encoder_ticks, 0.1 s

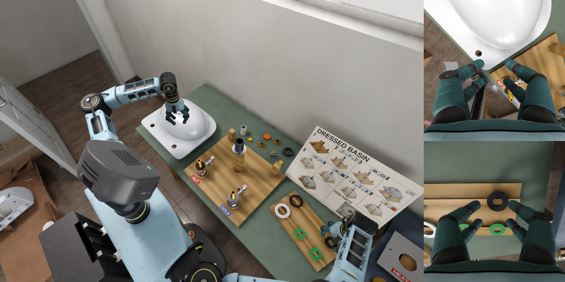R joints 84 56 -104 64 -84 73 -70, 536 -437 64, -1 1 -100, -22 -98 -1, 44, tips 19 -30 131, 19 30 131, -19 30 131, -19 -30 131. L joints 132 80 -123 112 -80 95 -5, 411 370 249, 0 0 -100, 81 -59 0, 33, tips 19 25 131, 19 -25 131, -19 -25 131, -19 25 131. Torso joints 672. Base. Camera 111 -288 1013, 35 47 -81, 74 -67 -7
3006,2685,870,2774,1090,2873,1250,44,19,-30,131,19,30,131,-19,30,131,-19,-30,131,3545,2954,653,3324,1133,3131,1990,33,19,25,131,19,-25,131,-19,-25,131,-19,25,131,672,0,0,2048

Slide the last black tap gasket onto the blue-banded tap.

2999,2678,871,2748,1091,2866,1232,45,19,-31,131,19,31,131,-19,30,131,-19,-30,131,3545,2954,653,3324,1133,3132,1990,34,19,25,131,19,-25,131,-19,-25,131,-19,25,131,672,0,0,2048
